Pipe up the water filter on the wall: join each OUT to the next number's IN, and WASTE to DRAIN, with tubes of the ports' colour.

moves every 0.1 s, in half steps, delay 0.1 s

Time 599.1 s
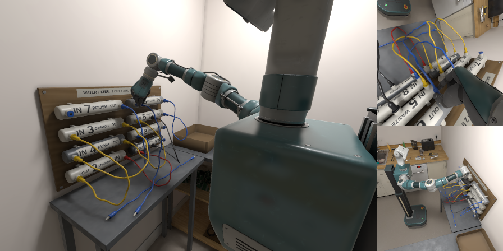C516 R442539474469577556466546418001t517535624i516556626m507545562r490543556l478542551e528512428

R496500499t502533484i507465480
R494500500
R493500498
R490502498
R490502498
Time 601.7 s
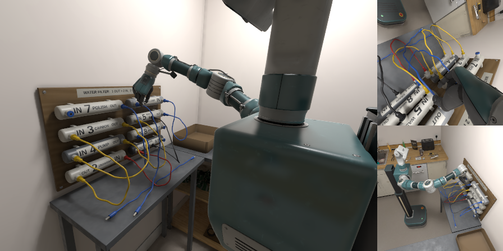C516 R449536466480582553458542419012t516528624i515566625m507544569r490541562l478540555e533510430

R570516441478528488500m500500502r500500502l500500502e563506522
R572522439476530487500t500501500m499500502r500500502e568508518
R569528439476530487500m499500502r500499503e565514515
R565536440476528490500m500500502r500500501l501500501
R562544443475528491500m500500502r500499501
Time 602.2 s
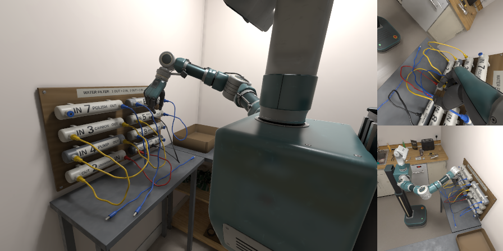C516 R468542451501592538442532425012t515528624i515566625m506544572r490541566l478540558e552512435

R558552445475530491500l501500501
R555558444475530491500
R551566446475528494500e564532505
R546574450476528495500
R541580450476530495500
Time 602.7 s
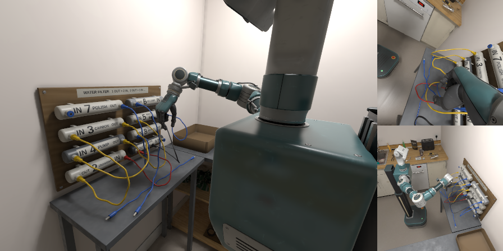C516 R483558435514598514425520437012t515528624i515566625m506544574r490540566l479540559e569520438

R536586451477530497500
R529592452477530500500
R525594454477532500500
R518594455477532500500e540530492
R511594456479532501500
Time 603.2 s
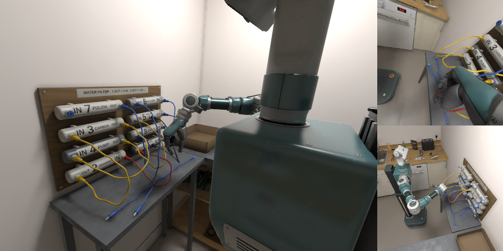C516 R491585421516598486409509461012t515528624i515566625m506544574r490540566l479540559e585532437

R502590456480532502500
R495586457480532502500
R484578457480532502500
R474570458480532502500
R458556460482532501500e467512509
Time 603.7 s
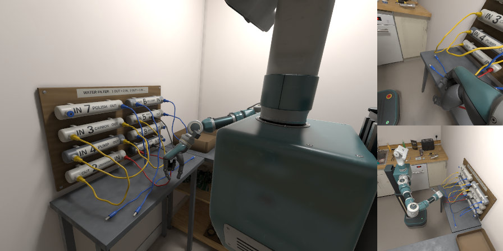C516 R489605410508594467401503485012t515528624i515566625m506544574r490540566l479540559e587538436

R446544461482532501500
R433528465483532500500
R429520466484532498500
R427508470486528500500
R435506473489524500500
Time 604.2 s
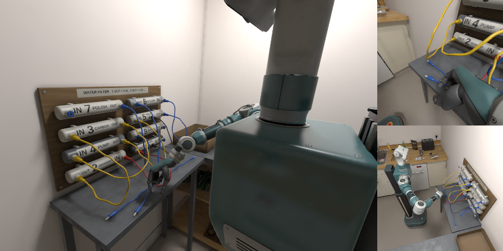C516 R472615401496587451401503514012t515528624i515566625m506544574r490540566l479540559e573541439

R451510478493516501500
R468516478496510501500
R485512487
hold
hold
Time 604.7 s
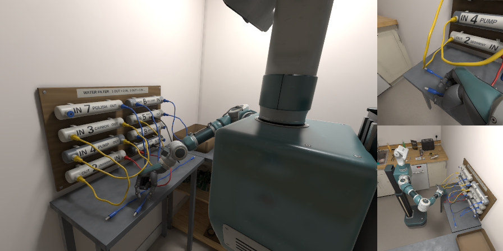C516 R462617397490584447403504524012t515528624i515566625m506544574r490540566l479540559e562543440

hold
R493510484506504500500
R485520473510508502500
R482530467511510503500
R486538474511510503500
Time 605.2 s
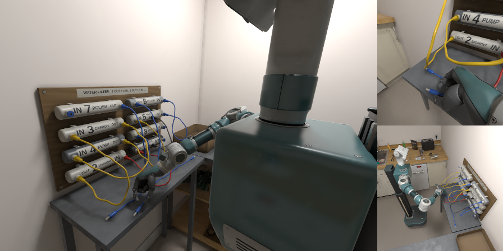C516 R460620394488586451404502528012t515528624i515566625m506544574r490540566l479540559e560545439

R492536483
R497528494
R499514499501500501500
hold
hold
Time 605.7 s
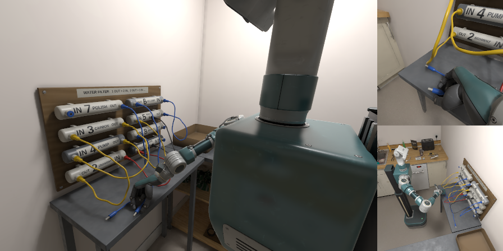C516 R458627392485588455405499531011t515528624i516565625m506544574r490540566l479540559e558555438

Rt500504499i500498500
Rt500509498i500494499m500500498r500501498l500500498
Rt501513496i501490497m500500497r500500497
Rm500500497r500500497l501500497
Rt501511497m500500497r500500497
Ri500499500m500500497r500500497l501501498
Rm500500497r500500497l500500498
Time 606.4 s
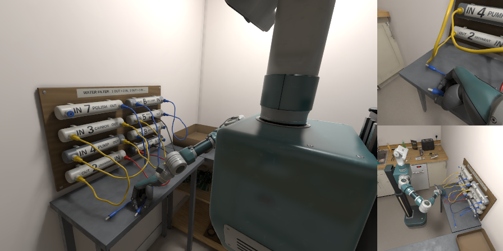C516 R458627391485588455405500531004t516531624i516557623m506544570r490540563l479540556e558555438

Rm500500497r500500497l500500498
Rm500500497l500500498
Rm500500497r500501497l500501498
Rm500500497l500501498
Rm500501498l500501498
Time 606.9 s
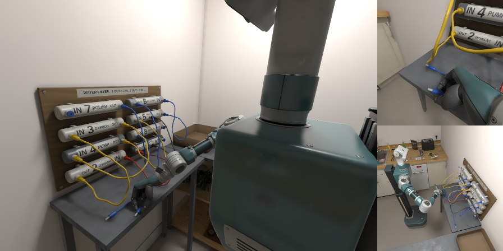C516 R458627391485588455405500531005t516531624i516557623m506544564r490541558l478541552e558555438

Rm500501498r500501499
Rt500509498l500501499
Rr500501499
Rt500508498r499501499
R499494499i500501500
R499492499r500501499
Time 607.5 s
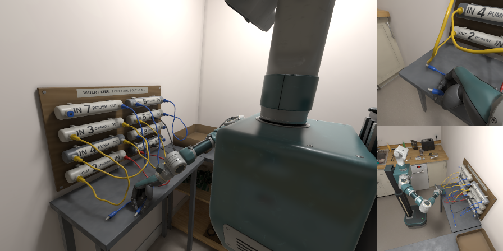C516 R458627391485588455405500531005t516531624i516558623m506545563r490542556l478542551e558555438

hold
Ri500499500
hold
Rt500507498
hold
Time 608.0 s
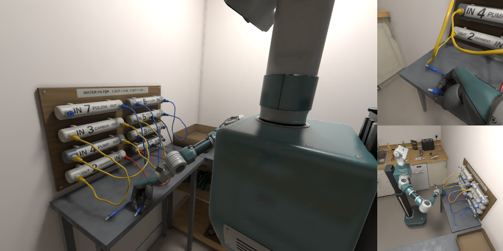C516 R458627392485588455405499531003t516534623i516560624m506545563r490543556l478542551e558555438

Rt500506499i500494499
Rt500503500i500496499
R500498497t500504500i501495499
Rt501505499i501494498
R500498497
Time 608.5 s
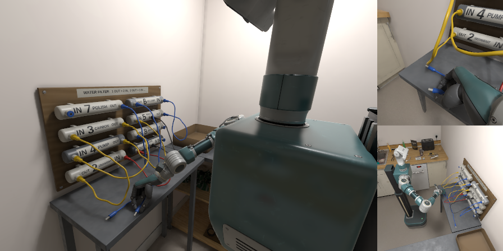C516 R458626392485588455405499531003t515534624i516560624m506545562r490543556l478542551e558555438

Rt501506498
Rt500506498
hold
hold
hold
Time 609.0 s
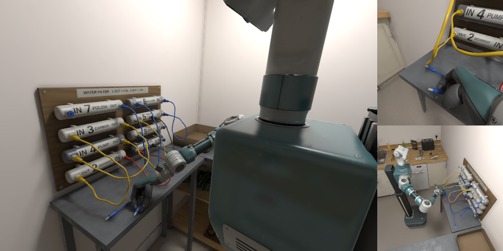C516 R458626392485588455405499531003t515535624i516559624m506545562r490543556l478542551e558555438

Rt501507498i501492498
R500498497t501508498i501491498
hold
R500496497t501509498i502491497
R504494496t501510497i502490496e501492501
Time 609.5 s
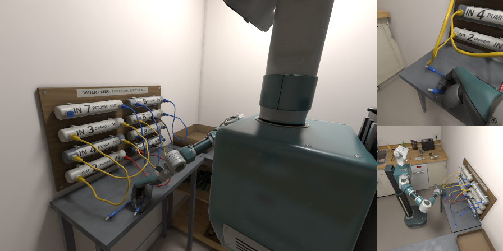C516 R458626392485588455405499531002t515534624i516559625m506545562r490543556l478542551e558555438

R507492493e506490503
R511488492500502500500e510494502
R516482490500504500500
R519478488500506500500
R521476488499510499500
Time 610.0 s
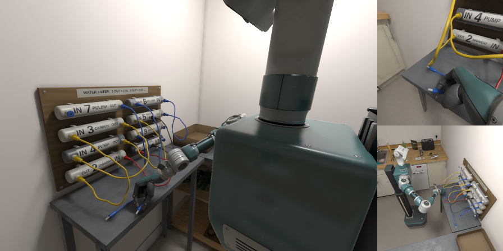C516 R461623390484588456406499533002t515535624i516558624m506545562r490543556l478542551e560553438

R524474488497512500500
R530470488497512500500
R531466486497514500500
R533462485496516499500
R530454485497518497500
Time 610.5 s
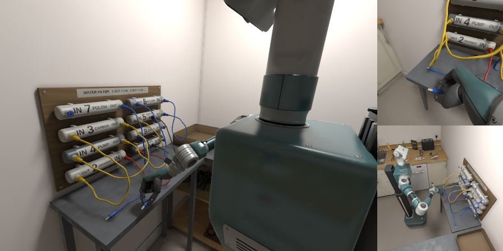C516 R469614387478587455411501545002t515535624i516558624m506545562r490543556l478542551e571553438

R527448488497520497500
R521444488496520496500
R514442489497520494500e501474504
R506440489497518494500t501511497i501489497
R500440489496518493500t501510497i501490497
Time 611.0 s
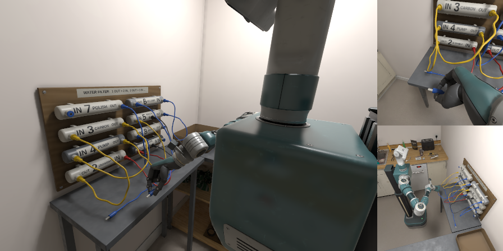C516 R473599385473586457421505561002t515535624i516559624m506545562r490543556l478542551e572548438

R496438493496518493500
R493438493497520491500
R489440494497520491500
R485440493497518491500t502511497i502489496e460466505
R482442495496518493500t502510497i502490496e460462502
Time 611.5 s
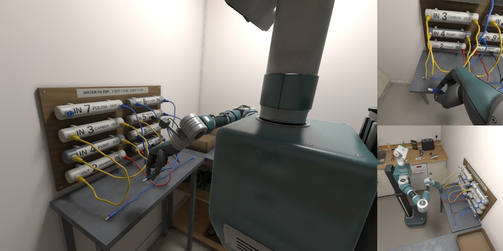C516 R471584384471587459433512573002t515535624i516559625m506545562r490543556l478542551e565543439

R480442497497520494500t501510497
R479444498497520494500
R476444498496520493500
R473450498496520493500
R472450499497520494500
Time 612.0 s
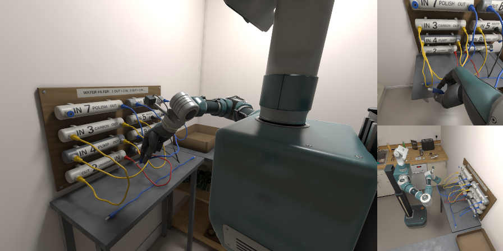C516 R465569384469587461448519583002t516535624i516558624m506545562r490543556l478542551e553534439

R472452499497520497500
R470454501497520497500
R469458502497520497500e461470485
R466460502497520497500e464468485
R466464502499520499500
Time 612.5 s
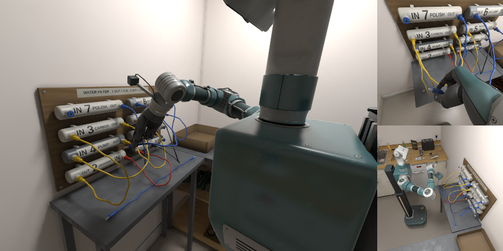C516 R457557385465586464465523591002t516535624i516558624m506545562r490543556l478542551e541526436

R465468504499520499500
R465470506499522499500
R465472506499522501500
R463476505499522501500
R463478505500522500500
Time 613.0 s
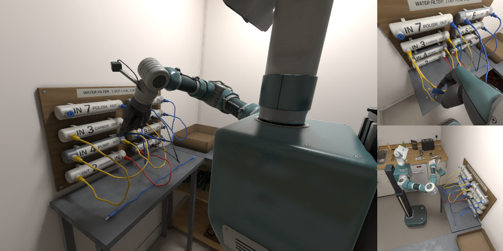C516 R447549388459586470484526595002t516535624i516558624m506545562r490543556l478542551e531519432

R462480506501520501500
R462482506500520503500
R460484508500522503500
R460486508503522503500
R460488508503520503500e468484475
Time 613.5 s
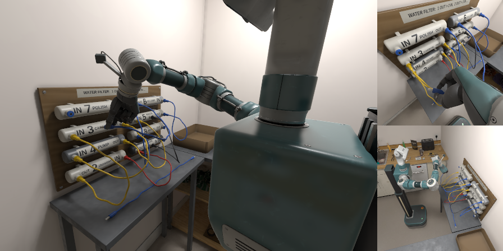C516 R435544392452585479504526597002t516535624i516558624m506545562r490543556l478542551e520515425

R462488506501520501500
R460488508503522503500
R460490508503522503500
R460492508503520503500
R460492508503520503500
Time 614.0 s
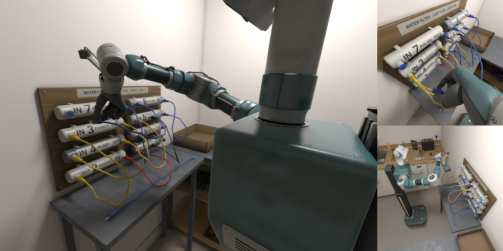C516 R425541395448585489521525595002t515535624i516558624m506545562r490543556l478542551e512512419

R460494508503522503500
R460494508503522503500
R463496508504520501500
R466496508504518501500
R470496506501516501500
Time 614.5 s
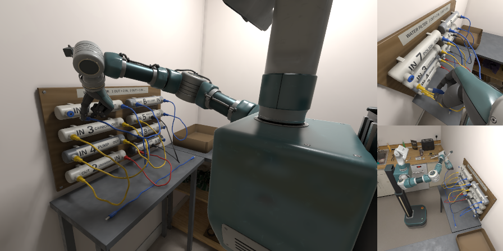C516 R413540399446584503539523589002t515535624i516558624m506545562r490543556l478542551e502511408

R473496507501516501500
R474498505501514501500
R477498505501514501500t502509497e481496469
R482498504501512501500
R484498504501510501500
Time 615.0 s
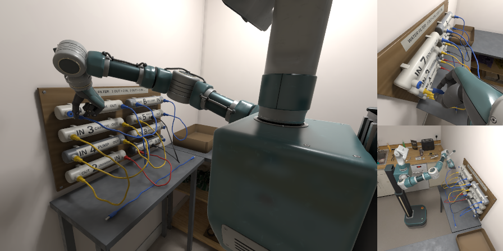C516 R407540401446584510550522584002t516534624i516558624m506545562r490543556l478542551e497511402

R486500505499506501500
R487500507499506501500
hold
hold
hold
